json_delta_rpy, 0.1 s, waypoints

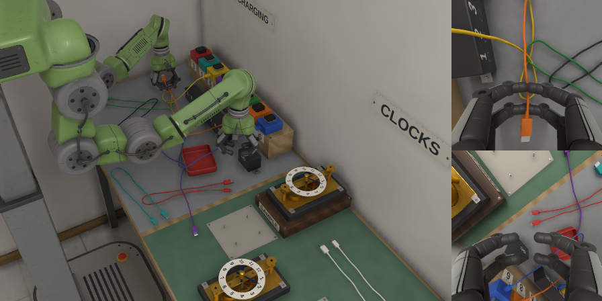R 503 -197 946, 0 1 -100, -82 57 1, 21, tips 18 -18 131, 18 18 131, -18 18 130, -18 -18 130. L 506 353 840, -1 -13 -99, -99 15 -1, 0, tips 18 6 130, 18 -5 131, -18 -5 129, -18 5 129. Base. Camera -67 -1144 1966, 36 64 -68, 87 -49 -1

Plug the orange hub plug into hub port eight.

{"right": {"position": {"x": 0.0, "y": -0.4, "z": -0.1}, "rotation": {"roll": -0.3, "pitch": 0.0, "yaw": 0.0}, "thumb": {"thumb_x": 0.0, "thumb_y": 0.1, "thumb_z": 0.0}, "index": {"index_x": 0.0, "index_y": 0.1, "index_z": -0.1}, "middle": {"middle_x": 0.0, "middle_y": -0.1, "middle_z": 0.1}, "ring": {"ring_x": 0.0, "ring_y": 0.0, "ring_z": 0.1}}, "left": {"position": {"x": -13.2, "y": -84.4, "z": 130.0}, "rotation": {"roll": 15.7, "pitch": -2.0, "yaw": -33.1}, "thumb": {"thumb_x": 0.1, "thumb_y": -24.0, "thumb_z": -21.7}, "index": {"index_x": 0.0, "index_y": 33.9, "index_z": -36.6}, "middle": {"middle_x": 0.0, "middle_y": 30.8, "middle_z": -30.0}, "ring": {"ring_x": 0.0, "ring_y": -29.9, "ring_z": -29.0}}, "base": {"forward": -0.1, "left": 0.0, "turn_left": 0.0}}
